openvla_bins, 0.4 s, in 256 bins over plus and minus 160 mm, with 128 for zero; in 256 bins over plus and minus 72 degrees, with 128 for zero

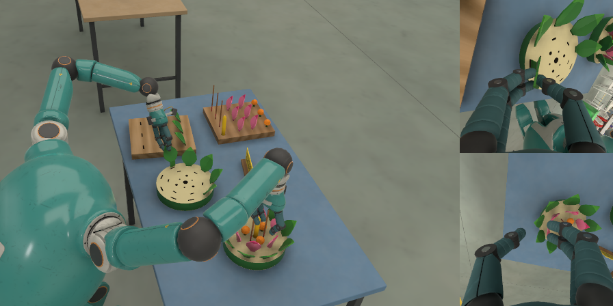R 103 202 1317, -7 76 64, -61 -54 58, 34, tips 0 -26 146, 12 25 147, -12 25 147. L -235 -23 1765, 26 93 25, 54 7 -84, 0, tips 0 6 145, 12 -8 146, -12 -7 147. Base. Camera 2024, 8 -76 -65

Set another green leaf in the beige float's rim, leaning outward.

128 128 128 128 128 128 68 128 128 128 128 128 128 128 128 128 126 138 136 128 128 128 0 128 128 128 128 128 128 128 128 128 128 128 128
